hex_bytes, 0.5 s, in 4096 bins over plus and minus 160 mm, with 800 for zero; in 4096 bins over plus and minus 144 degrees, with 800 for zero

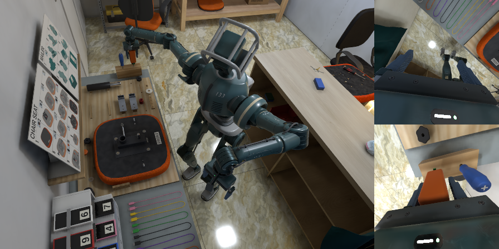R -330 1116 1510, -1 100 2, -95 0 -32, 58. L 178 892 405, 0 100 0, -66 0 75, 110. Base. Camera 1277, 6 78 62, 100 -7 0

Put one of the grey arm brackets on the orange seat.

7E8800458800800800796800800800800800800000800800800
